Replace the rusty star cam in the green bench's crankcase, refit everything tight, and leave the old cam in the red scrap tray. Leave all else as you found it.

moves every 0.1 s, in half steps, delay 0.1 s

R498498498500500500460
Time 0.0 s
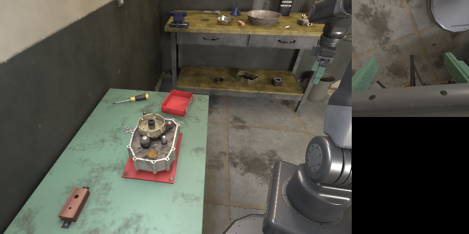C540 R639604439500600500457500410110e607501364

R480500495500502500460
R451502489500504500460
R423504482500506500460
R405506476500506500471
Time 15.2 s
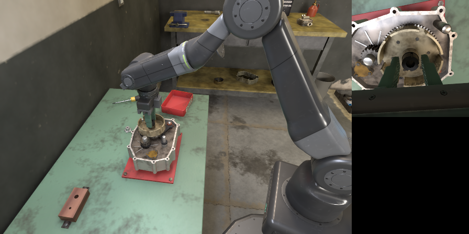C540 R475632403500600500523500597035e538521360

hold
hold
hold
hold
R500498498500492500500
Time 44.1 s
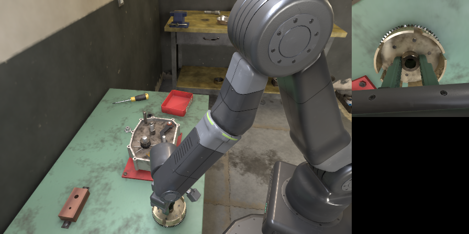C540 R492663333500600500453500412028e533522323

hold
hold
R502502500500500500520
hold
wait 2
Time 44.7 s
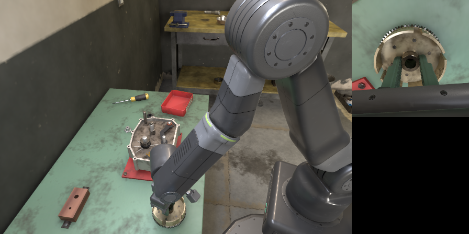C540 R492663333500600500452500412033e533522323

hold
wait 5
R504498502
hold
R502498502
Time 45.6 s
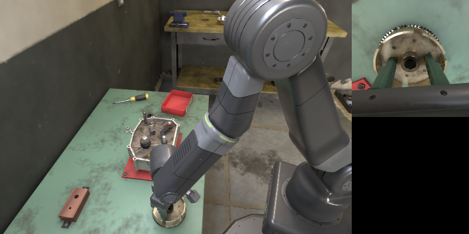C540 R493663333500600500452500412048e532522323

hold
hold
R502470500500504500500
R502440502500512500477
R501426514500522500500
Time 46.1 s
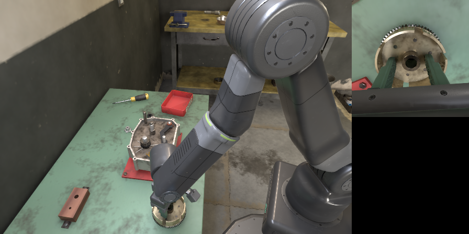C540 R492657334500600500449500414048e537518324

R500426532500530500500
R497434558500534500500
R493442578500534500500
R493450588500534500500
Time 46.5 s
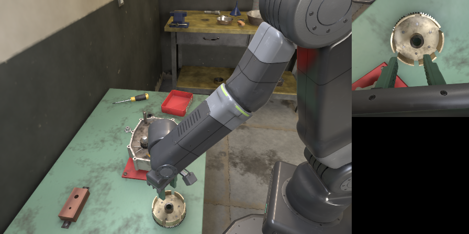C540 R492642345500600500429500429025e547511331

R493454588500534500500
R493456590502534500500
R493458592502532500500
R493468594500532500500
